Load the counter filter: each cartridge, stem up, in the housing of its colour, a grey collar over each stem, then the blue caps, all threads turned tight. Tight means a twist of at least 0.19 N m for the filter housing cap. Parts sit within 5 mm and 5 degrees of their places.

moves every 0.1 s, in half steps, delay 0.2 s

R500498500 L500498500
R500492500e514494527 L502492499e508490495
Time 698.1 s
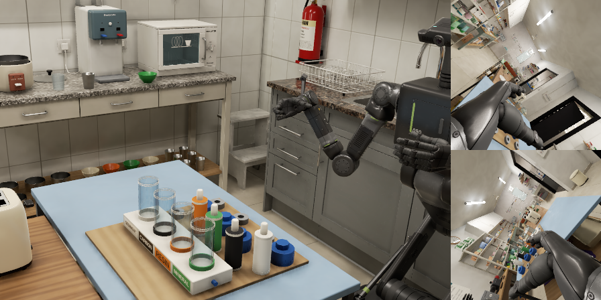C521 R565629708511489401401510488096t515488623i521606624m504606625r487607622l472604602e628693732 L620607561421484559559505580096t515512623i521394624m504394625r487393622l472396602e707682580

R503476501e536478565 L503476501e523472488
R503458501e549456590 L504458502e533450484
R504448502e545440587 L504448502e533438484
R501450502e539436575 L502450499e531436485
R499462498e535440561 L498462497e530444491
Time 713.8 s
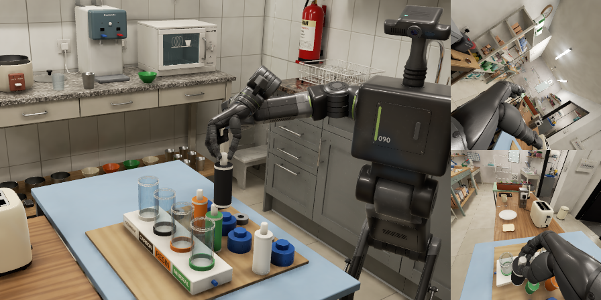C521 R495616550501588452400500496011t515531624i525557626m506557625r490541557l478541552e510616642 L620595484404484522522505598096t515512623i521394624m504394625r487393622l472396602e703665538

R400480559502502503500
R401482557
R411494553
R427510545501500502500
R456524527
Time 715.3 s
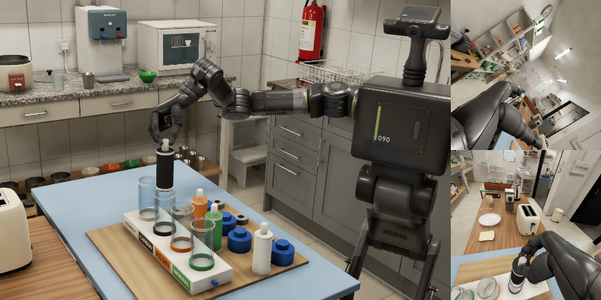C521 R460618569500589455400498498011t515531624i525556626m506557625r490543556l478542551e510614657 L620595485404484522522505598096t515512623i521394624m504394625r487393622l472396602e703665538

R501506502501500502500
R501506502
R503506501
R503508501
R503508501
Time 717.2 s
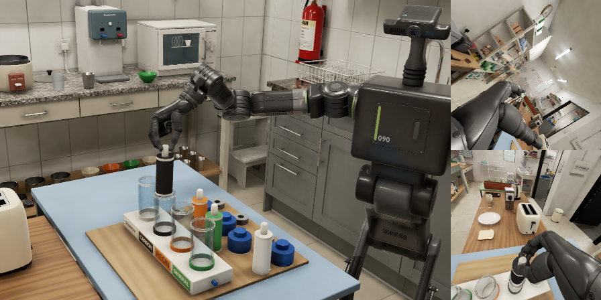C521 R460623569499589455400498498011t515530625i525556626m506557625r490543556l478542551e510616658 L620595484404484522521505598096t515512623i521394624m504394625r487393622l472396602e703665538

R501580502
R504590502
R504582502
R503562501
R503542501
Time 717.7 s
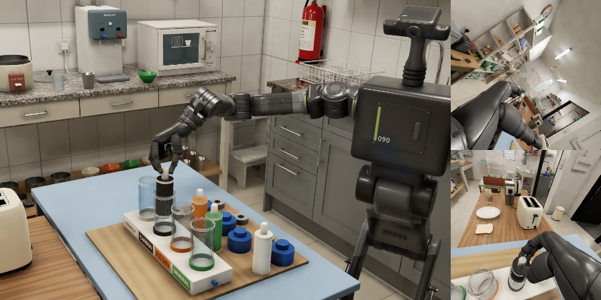C521 R460643569499590456400498498011t515530625i525556626m506557625r490543556l478542551e512619664 L620595485404484522522505598096t515512623i521394624m504394625r487393622l472396602e703665538

R503526501
R503520501
R503510501
R503502501
hold
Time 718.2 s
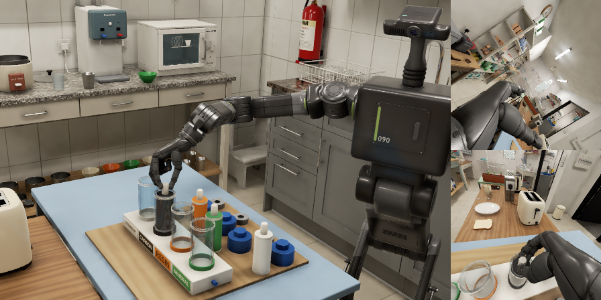C521 R460651569499589455400498498011t516530625i525556626m506557625r490543556l478542551e512621665 L620595485404484522521505598096t515512623i521394624m504394625r487393622l472396602e703665538

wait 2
Rt503514496i497491497m500495498
R502496499t501505499i499497499m500498499
Rt500499500i500501500m500501500
Rt500499500
R503496501t500498500i500501500m500502500
R503494501t500498500i500502500m500503500
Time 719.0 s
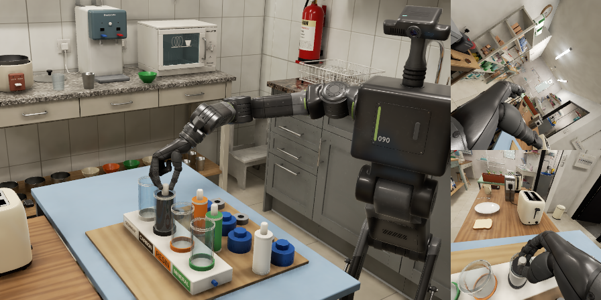C521 R460651569499590455400498498014t516529625i525558626m506557625r490543556l478542551e512621665 L620595485404484522521505598096t515512623i521394624m504394625r487393622l472396602e703665538

R504480502t500495500i500507500m500508500r500499501l500499501
R509464499t500491499i499513499m500512500r500499502l501497503
R533452496t500489499i499515499m500514500r500498506l500499504
R563450487499498498500t500494499r500499504l501498504
R588464483496498498500t500498500i500505500r500498504l501499506
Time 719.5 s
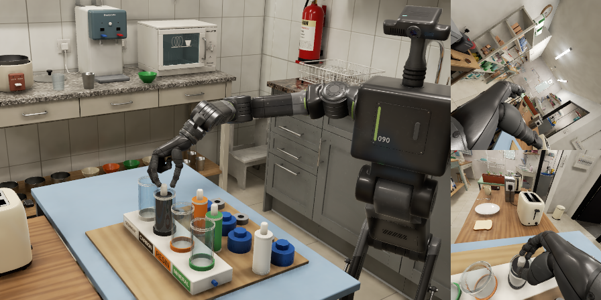C521 R461646569499590455400498498030t515522624i524568626m506567625r490542557l478540552e512620665 L620595485404484522522505598096t515512623i521394624m504394625r487393622l472396602e703665538

R605486480m500502500r500498503l501499504
R612504480496498498500r500499503l501500504e501502502
R609512482e500504493
R589532485498498497500r500500502
R565556488r500500502
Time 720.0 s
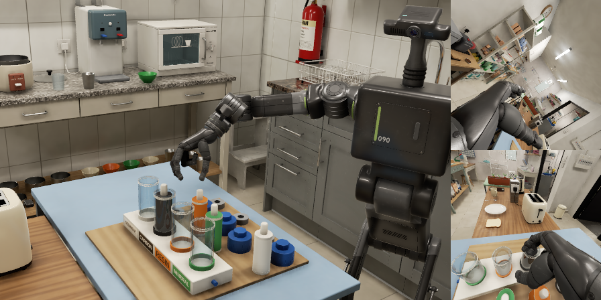C521 R484642565501588453400499497042t515518624i524575625m506575625r490539564l479539559e512620665 L620595485404484522522505598096t515512623i521394624m504394625r487393622l472396602e703665538

R538560493499500498500r500501501
R515548498r500501501
R503526501
hold
hold
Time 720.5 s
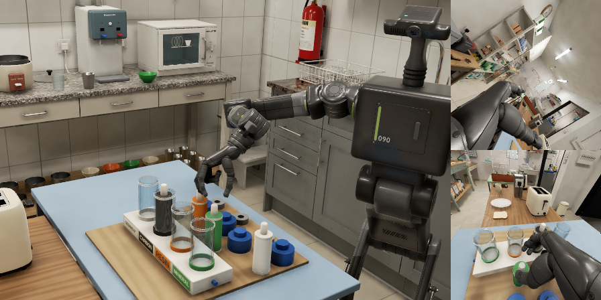C521 R496654563502588452400500497042t515518624i524575625m506575625r490540566l479539560e513625665 L620595484404484522522505598096t515512623i521394624m504394625r487393622l472396602e703665538

hold
hold
hold
R500498500
hold
R500500500
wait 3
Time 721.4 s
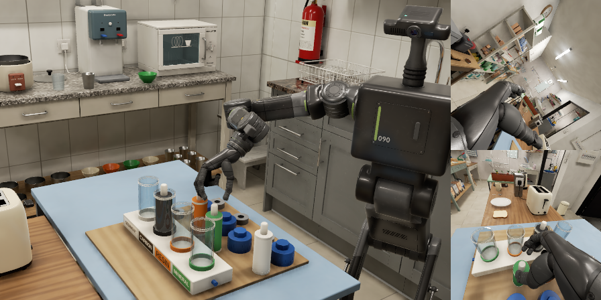C521 R495654563502588452400500497042t515518624i524575625m506575625r490540566l479539560e513625665 L620595485404484522521505598096t515512623i521394624m504394625r487393622l472396602e703665538

R502512499t500503500i500497500m500497500
R502526499t500505500i500495500m500495500
R502534499i500495500
R501526502t500504500i500495500m500495500
R501518502t500504500i500495500m500495500
R501512502i500495500m500495500
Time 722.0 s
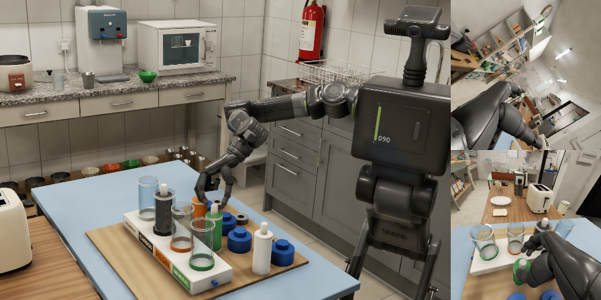C521 R495659562502588452400500497033t516523624i524570625m506571625r490540566l479539560e514626665 L620595485404484522521505598096t515512623i521394624m504394625r487393622l472396602e703665538

Rt499504500i500495500m500495500
Rt499504500i500495500m500495500
Rt500504500i500495500m500495500
Rt500504500i500495500m500495500
Rt500504500i500495500m500495500
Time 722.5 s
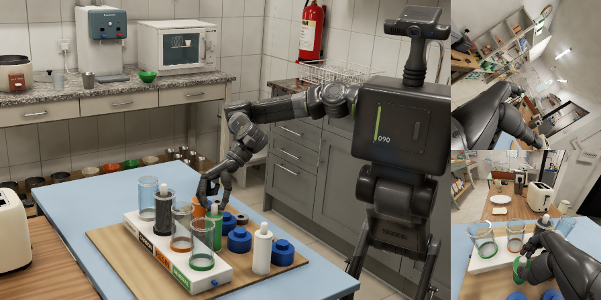C521 R495662563502588452400500497020t515528624i524563625m506563625r490540566l479539560e514627665 L620595485404484522521505598096t515512623i521394624m504394625r487393622l472396602e703665538

Rt500504500i500494500m500495500
Rt500503499i499498499m500499499
Rt501510497i498496498m500497498r500500498l500500498
Rt502516495i498494497m499494497r500500497l500500497
R502496499t502517494i498492497m499493496l501500497
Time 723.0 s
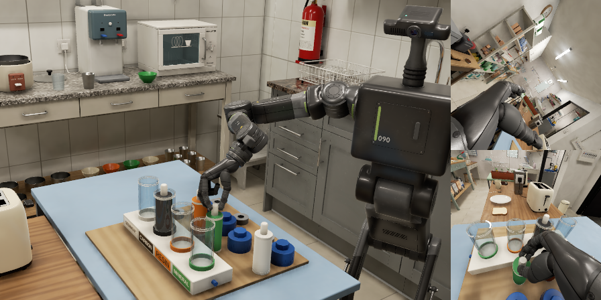C521 R495662563502588452400500497014t515530625i524559626m506559625r490540566l479539560e514627665 L620595485404484522521505598096t515512623i521394624m504394625r487393622l472396602e703665538

R502484499i499491497m499492497r500500497l501501497
R503466501t502516495r500500497
R501440502m500492497l500500498
R501420502i498491497r500500497l500500498
R501402502e491470485
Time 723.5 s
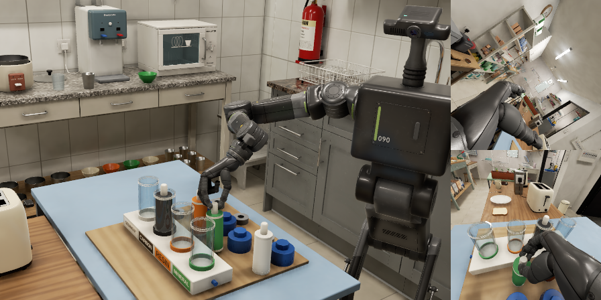C521 R495658563502588452400500497011t515532624i524559625m506559625r490540561l479540556e513625665 L620595484404484522521505598096t515512623i521394624m504394625r487393622l472396602e703665538

R503392501r500501497l500501498
R501384497
R500388488500498500500r500501498l500501498
R495394470500496500500
R490402450501494502500
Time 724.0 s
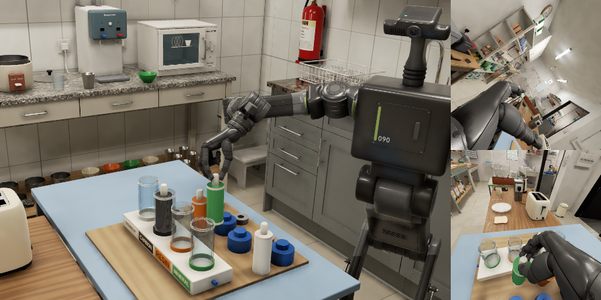C521 R495634562502588452400500497011t515532624i524558625m506559625r490541558l478541553e511620658 L620595485404484522521505598096t515512623i521394624m504394625r487393622l472396602e703665538

R487422426503492501500t501516495r499501499l500501499
R484442409504490502500
R482460398504488502500e509474398
R480470399502490503500m500492496r500502499e515474406
R482488410500490504500e517482421
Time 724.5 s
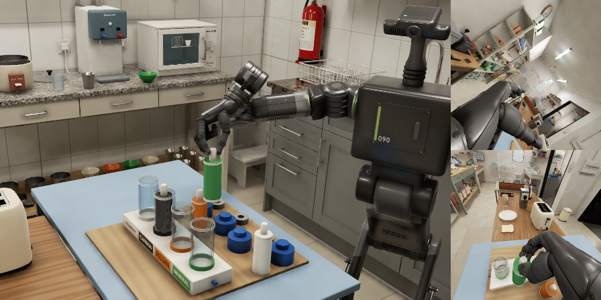C521 R492614546505589455401500490011t515532624i524558625m506559625r490542556l478542551e511615634 L620595484404484522521505598096t515512623i521394624m504394625r487393622l472396602e703665538

R487508426499492503500e517496440
R491524456e510506470
R496530482
R497520499499500503500
hold
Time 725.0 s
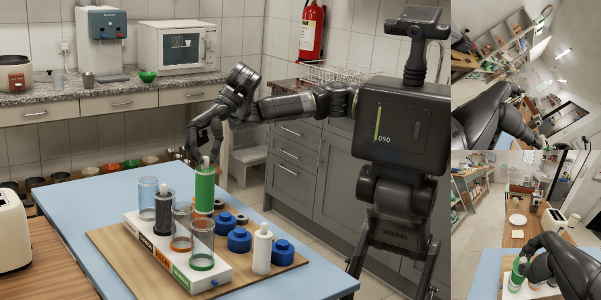C521 R488615528507590456401499483011t515532624i524558625m506559625r490543556l478542551e514613622 L620595484404484522521505598096t515512623i521394624m504394625r487393622l472396602e703665538

R502498503
hold
hold
R501506502499500498500
R501518502
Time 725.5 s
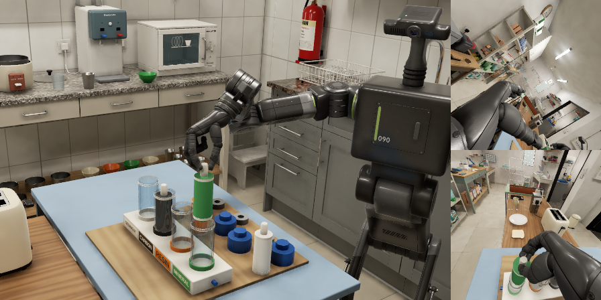C521 R488617528506590456402498483011t515532624i524558625m506559625r490543556l478542551e514614622 L620595484404484522521505598096t515512623i521394624m504394625r487393622l472396602e703665538

R501528502
R501530502
R501540502
R501556502
R501572502
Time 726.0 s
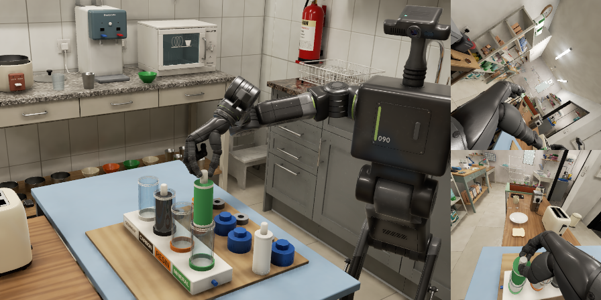C521 R488624527506589456402499483011t515532624i524558625m506559625r490543556l478542551e514618624 L620595484404484522521505598096t515512623i521394624m504394625r487393622l472396602e703665538

R502580503
R504578502e502532522
R502570503
R501550502
R501532502
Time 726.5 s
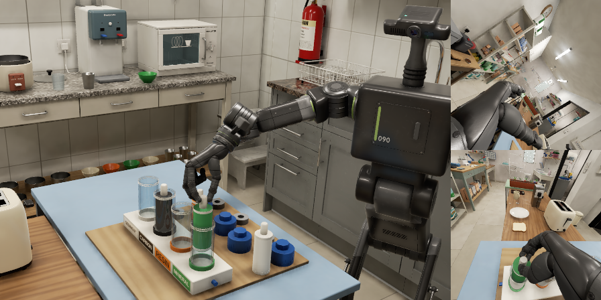C521 R488642527506590456402499483011t515532624i524558625m506559625r490543556l478542551e514626629 L620595484404484522522505598096t515512623i521394624m504394625r487393622l472396602e703665538

R503520501
R503516501
R503510501
hold
hold
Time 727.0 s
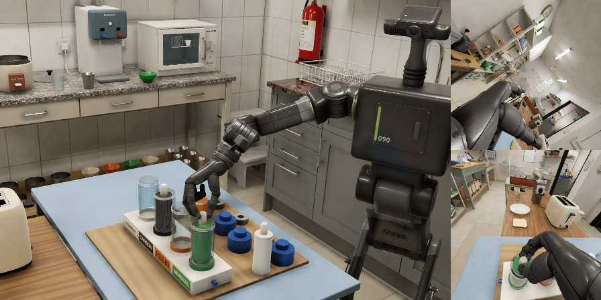C521 R488651527506590456402499483011t515532624i524558625m506559625r490543556l478542551e515629630 L620595484404484522521505598096t515512623i521394624m504394625r487393622l472396602e703665538

Rt502512497i499494498m499494497
Rt501504499i500498499m500498499
Rt500499500i500501500m500501500
Ri500501500
Rt499498500i500502500m500502500
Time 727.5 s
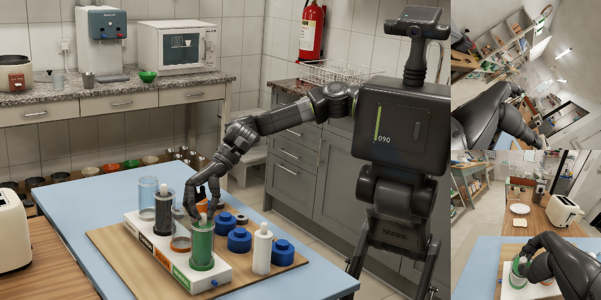C521 R488651527506589456402499483013t515531624i524559625m506559625r490543556l478542551e515629630 L620595484404484522521505598096t515512623i521394624m504394625r487393622l472396602e703665538

R501494502t499498500i500502500m500503500
R501480502t500494500i500507500m500508500r500499501l500499501
R507464503t500489500i499512500m500512500r500499502l500500503
R530448510499496498500t500490500i499513500m500512500r500498506l500499504
R555444517499492498500t500494500r500499504l501497504
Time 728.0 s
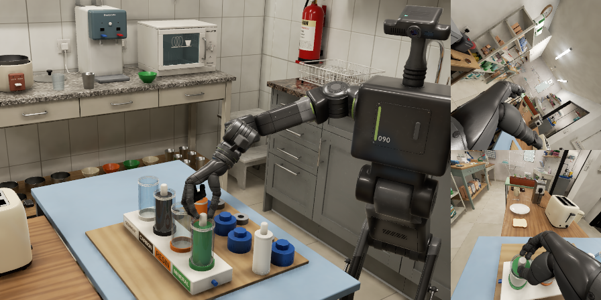C521 R488648527506590456401499483027t515525624i524566626m506567625r490542557l478541552e515628629 L620595484404484522521505598096t515512623i521394624m504394625r487393622l472396602e703665538

R583468524497490499500i500504500m500504500r500498507l501498505
R598504529497488499500r500499505l500500503e496510531
R606530531499486498500l500500503e498518534
R607536532498484497500r500500502e501520532
R605534529498486497500
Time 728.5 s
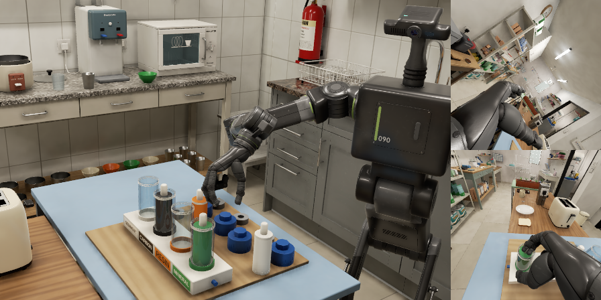C521 R508644533511589455403499475042t515519624i523575626m506575625r490540565l478540558e514629635 L620595484404484522522505598096t515512623i521394624m504394625r487393622l472396602e703665538

R595536528499486498500l501500501
R568536519499490498500
R537536510
R512522504
R504508502
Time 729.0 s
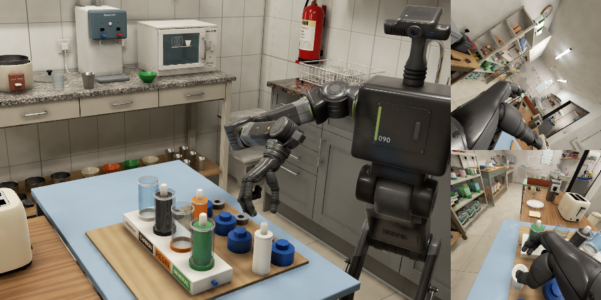C521 R527653538516588455406500466042t515518624i524575626m506575625r490540566l479539560e515635639 L620595484404484522522505598096t515512623i521394624m504394625r487393622l472396602e703665538

hold
hold
R501512502t500503500i500497500m500497500
R499526503t500505500i500495500m500495500
R499534503i500495500
R499528503t500504500i500495500m500495500
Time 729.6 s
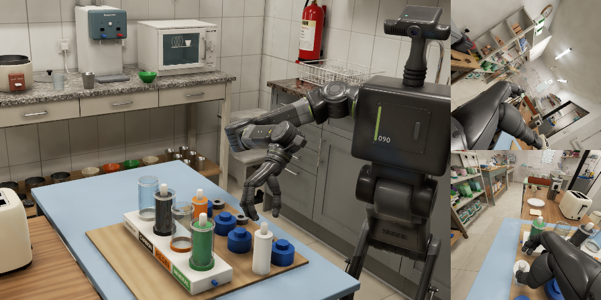C521 R528656539517588455406500466039t515520624i524574626m506574625r490540566l479539560e516636640 L620595484404484522521505598096t515512623i521394624m504394625r487393622l472396602e703665538

R501520502t500504500i500495500m500495500
R501512502i500495500m500495500
Rt500504500i500494500m500495500
Rt500504500i500494500m500495500
Rt500504500i500494500m500495500
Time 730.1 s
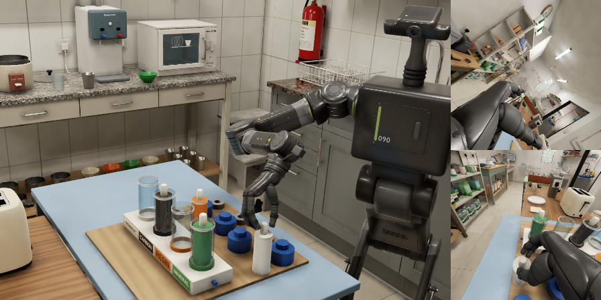C521 R528662539517588455406500466025t515526624i524566626m506566625r490540566l479539560e516638641 L620595484404484522521505598096t515512623i521394624m504394625r487393622l472396602e703665538

Rt500504500i500494500m500495500
Rt500504500i500494500m500495500
Rt500499500i500499500m500495500
Rm500495500
Rt501506499i499495499m500499499
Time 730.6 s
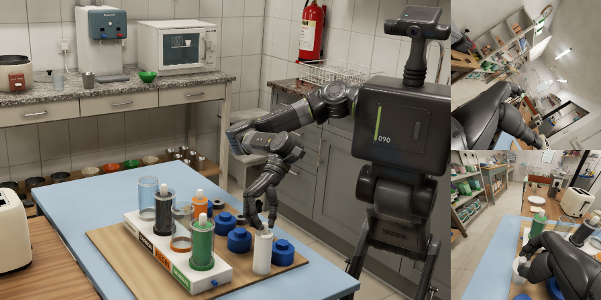C521 R528662539517588455406500466014t515530625i524559626m506559626r490540566l479539560e516638641 L620595484404484522521505598096t515512623i521394624m504394625r487393622l472396602e703665538

Rt501514497i499492498m500497498r500500498l500500498
R500496500i499493498m500498498r500500497
R501482502t501513496i499493497m500496498l501500497
R501464502t502513496i498492497m499495498r500500497e493480493
R499436503r500500497l501501498
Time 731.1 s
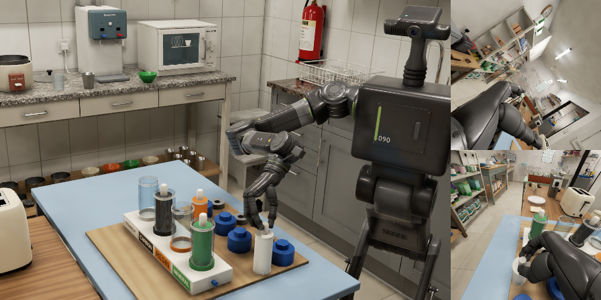C521 R528661539517588455406500466012t514531625i524558626m506558625r490540564l479539558e516638641 L620595484404484522521505598096t515512623i521394624m504394625r487393622l472396602e703665538

R493414504t502513496i498491497l500500498
R482396513500502500500t502515495m500494497r500500497l500500498
R466394526501506502500t502517495i498489496l500500498
R444406539501510502500m500493497r500501497l500501498
R429422549503512501500l500501498
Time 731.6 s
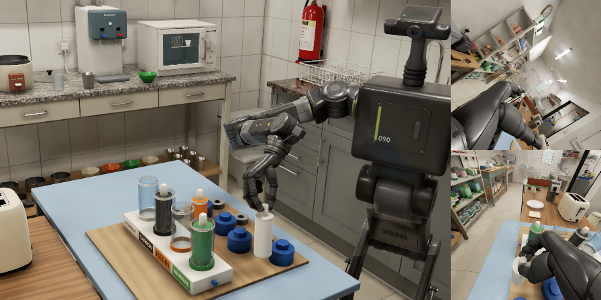C521 R525643540516588455406500467011t515531624i524558626m506558625r490540560l479540555e513629639 L620595484404484522521505598096t515512623i521394624m504394625r487393622l472396602e703665538

R415438557502514499500t503517495r500501498l500501498e487458551
R409446561500516500500l500501498
R407452562501518502500r500501499
R409454561501516502500
R409454561501516502500
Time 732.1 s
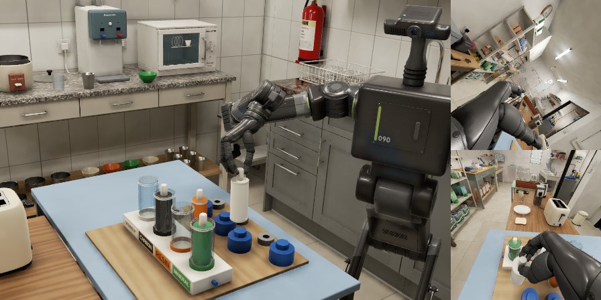C521 R505627553510588454402500478011t515531624i524558626m506558625r490541557l478541551e510620650 L620595484404484522522505598096t515512623i521394624m504394625r487393622l472396602e703665538

R409454561501516502500r499501499
R410454560501518502500
R409454559501518502500
R409452559501516502500e500474519
R410452560503516501500e500474514
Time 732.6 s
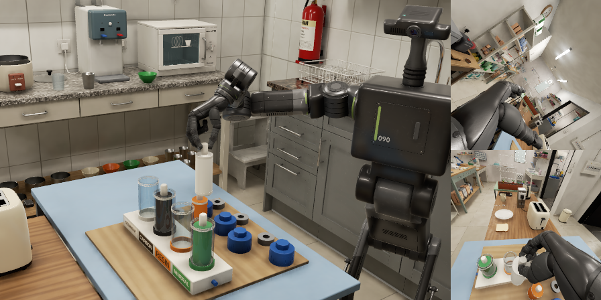C521 R482616568503589454400500492011t515531624i524558626m506558625r490542556l478542551e510614659 L620595485404484522522505598096t515512623i521394624m504394625r487393622l472396602e703665538

R410454560501516502500
R410458560501518502500
R410472560501518502500
R416494554501516502500
R435532543502512503500
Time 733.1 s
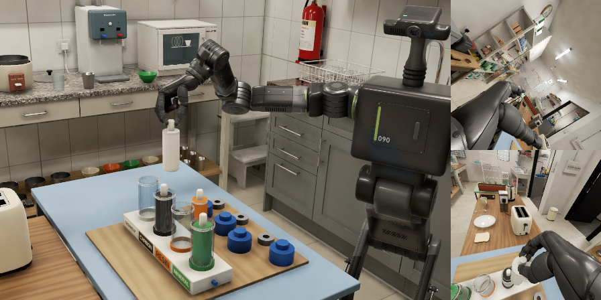C521 R458605582497589455400499506011t515531624i524558626m506558625r490542556l478542551e510609661 L620595485404484522521505598096t515512623i521394624m504394625r487393622l472396602e703665538

R462560526501508502500
R486564511
R498546504
R503522501
R504506500
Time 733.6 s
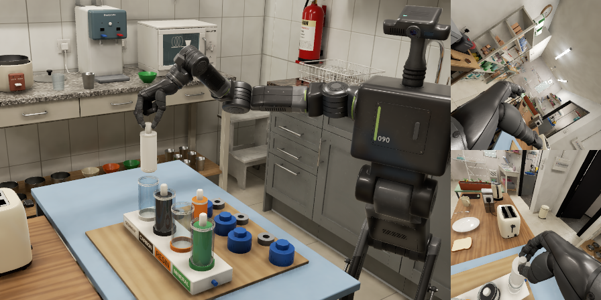C521 R446616590493590457401499513011t515531624i524558626m506558625r490542556l478542551e511611667 L620595485404484522522505598096t515512623i521394624m504394625r487393622l472396602e703665538

hold
Ri497488496r500501500
hold
hold
hold
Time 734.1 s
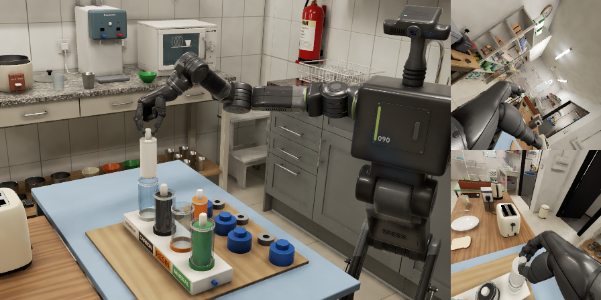C521 R446618590493590457401499514011t515531624i524558626m506557625r490543556l478542551e511612668 L620595485404484522521505598096t515512623i521394624m504394625r487393622l472396602e703665538

R504496500
hold
R504496500
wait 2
R503498501
R503502501499500503500
R503506501498500504500
R503508501498500504500
R503508501
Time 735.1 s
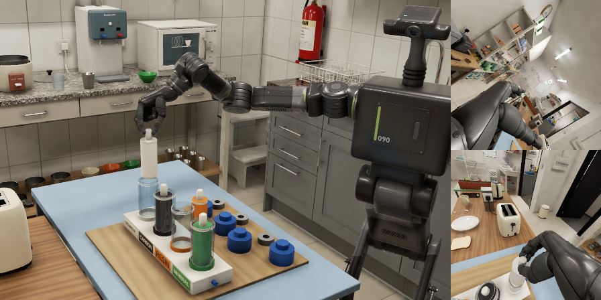C521 R446618590492590456401498514011t515531624i523558626m506557625r490543556l478542551e512612669 L620595485404484522522505598096t515512623i521394624m504394625r487393622l472396602e703665538

R503508501
R502510499
R502508499
R503504501
hold
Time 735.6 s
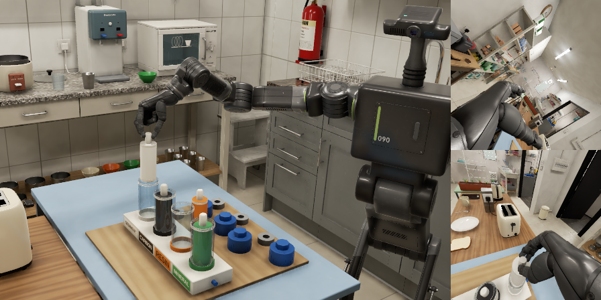C521 R446621590491589455401497514011t515531624i523558626m506557625r490543556l478542551e512612670 L620595485404484522522505598096t515512623i521394624m504394625r487393622l472396602e703665538

R504498500
hold
hold
R503516501
R503538501
R503566501
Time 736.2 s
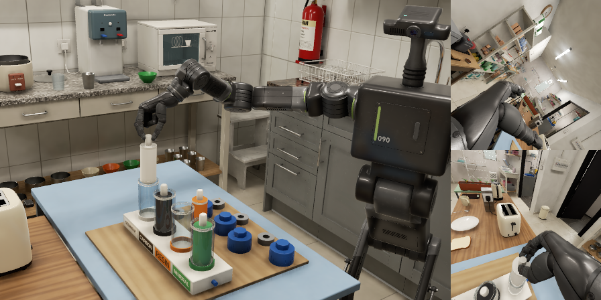C521 R446622590491589455401497514011t515531624i523558626m506557625r490543556l478542551e512612671 L620595485404484522521505598096t515512623i521394624m504394625r487393622l472396602e703665538

R503582501
R503588501
R503582501
R502562499
R502542499
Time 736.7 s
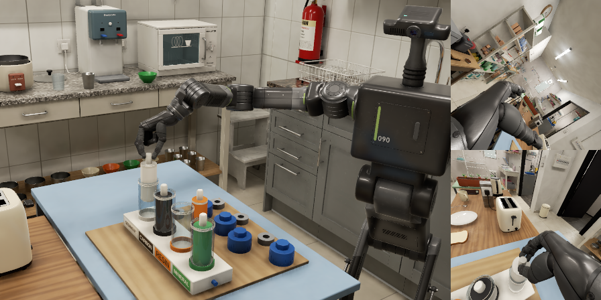C521 R446641590491589456401497514011t515531624i523558626m506557625r490543556l478542551e514614676 L620595485404484522522505598096t515512623i521394624m504394625r487393622l472396602e703665538

R502526499
R504520500
R503512501e500492504
R503502501e500490504
Re500496500
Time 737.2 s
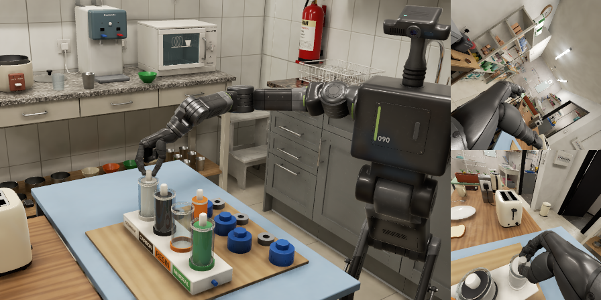C521 R446651590491589455401497514011t515531624i523558626m506557625r490543556l478542551e515614677 L620595485404484522521505598096t515512623i521394624m504394625r487393622l472396602e703665538

Ri498487495m500494497
hold
hold
Rt501509498i498494498m500497499
R502496499t499500500i499500500m499500500
